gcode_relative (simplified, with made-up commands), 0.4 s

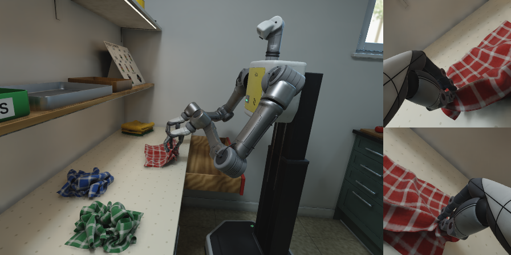R 529 -278 880, 13 0 -99, 99 1 13, 0, tips 18 46 133, 26 57 136, 5 55 135, -11 53 132. L 509 -35 885, 13 0 -99, -99 3 -13, 3, tips 18 -49 132, 27 -60 137, 7 -77 135, -12 -85 131. Base. Camera 514 1059 1313, -8 -96 -26, -100 7 7

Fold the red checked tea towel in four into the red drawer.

T1 G91 G1 X-4.2 Y-5.5 Z-8.9 A0.0 B0.0 C0.0 S40.4
T1 M100 (thumb) -6.0 -48.0 12.6
T1 M100 (index) 2.8 37.1 6.1
T1 M100 (middle) 0.6 28.1 3.7
T1 M100 (ring) 0.0 20.8 -0.2
T2 G91 G1 X0.0 Y0.0 Z0.0 A0.0 B0.0 C0.0 S3.9
T2 M100 (middle) 0.0 5.0 0.0
T2 M100 (ring) 0.0 5.0 0.0
